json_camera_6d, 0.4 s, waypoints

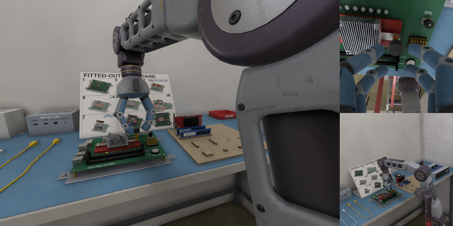R -100 42 406, 9 99 4, 90 -10 43, 33, tips 19 -25 147, 18 24 147, -18 21 146, -18 -21 146. Base. Head -19 12. Camera 214, 0 -98 -21
{"arm": {"position": [-0.100, 0.042, 0.406], "rotation": [-0.434, 0.006, 0.901, 0.896, -0.101, 0.432], "gripper": 0.033, "thumb": [0.019, -0.025, 0.147], "index": [0.018, 0.024, 0.147], "middle": [-0.018, 0.021, 0.146], "ring": [-0.018, -0.021, 0.146]}, "base": [0.000, 0.000, 0.000], "head": [-0.329, 0.217]}

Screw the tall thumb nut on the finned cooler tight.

{"arm": {"position": [-0.092, 0.039, 0.418], "rotation": [-0.972, 0.181, 0.149, 0.106, -0.225, 0.969], "gripper": 0.033, "thumb": [0.019, -0.024, 0.147], "index": [0.018, 0.025, 0.147], "middle": [-0.018, 0.023, 0.147], "ring": [-0.018, -0.024, 0.147]}, "base": [0.000, 0.000, 0.000], "head": [-0.329, 0.218]}
